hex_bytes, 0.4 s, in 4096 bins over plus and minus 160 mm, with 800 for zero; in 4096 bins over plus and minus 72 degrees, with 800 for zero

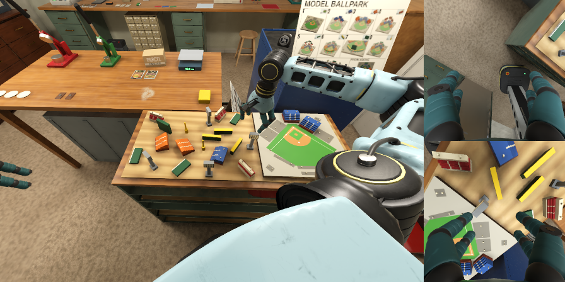R 164 437 429, -2 100 4, -66 -5 75, 70, tips 18 -43 131, 19 43 131, -19 43 131, -19 -43 131. L -480 332 113, 0 100 0, 85 0 53, 112, tips 19 66 131, 19 -66 131, -19 -66 131, -19 66 131. Base. Head -32 53. Camera 580, 0 80 61, 100 0 0

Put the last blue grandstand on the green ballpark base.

CEF94B90C82D8106265D78008008008008008008008008008008008008027FB802800800800000800800800800800800800800800800800800800800800800800
